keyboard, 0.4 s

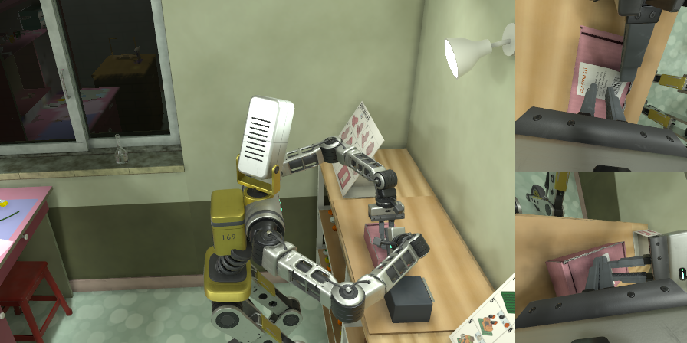R 370 1025 1258, -26 58 77, -5 -81 59, 0. L 399 1034 1303, 5 97 -24, -100 4 -3, 17. Base. Camera 1121, -2 50 87, 100 4 0

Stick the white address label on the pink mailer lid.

R> a1 z12 L> f3
